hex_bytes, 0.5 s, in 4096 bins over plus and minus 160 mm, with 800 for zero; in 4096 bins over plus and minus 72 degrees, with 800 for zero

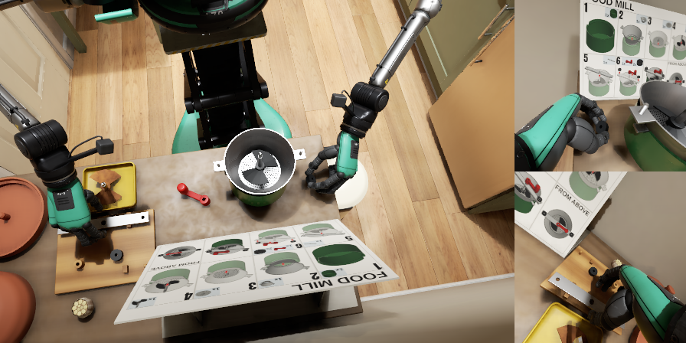R -348 745 170, 1 100 0, 16 -1 -99, 44, tips 15 17 125, 24 77 126, 6 76 125, -10 40 66, -22 39 60. L 131 768 277, -67 72 -20, -27 1 96, 17, tips 14 -32 124, 23 -63 125, 5 -64 124, -10 -43 56, -22 -42 51. Base. Camera 800, 0 93 36, 100 0 0

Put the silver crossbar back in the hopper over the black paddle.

7F67F893F800800800A0F8018298008007DA80080D7E980080180881380A8007FE800800800800800800FB7800800800800800800800800800800800800800800800800800800
